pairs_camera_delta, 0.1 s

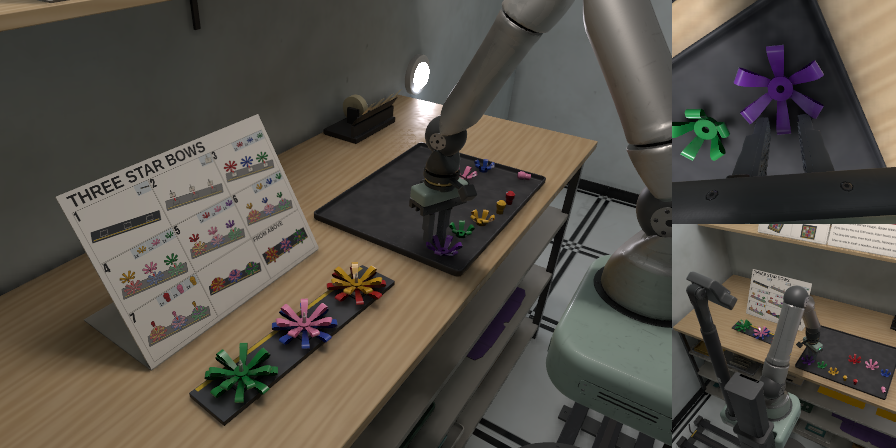R 206 23 1132, 0 85 53, -87 26 -41, 24. Camera 1455, 0 -84 -53

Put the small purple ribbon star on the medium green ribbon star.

position x=+0 y=+0 z=+0 grip=-18
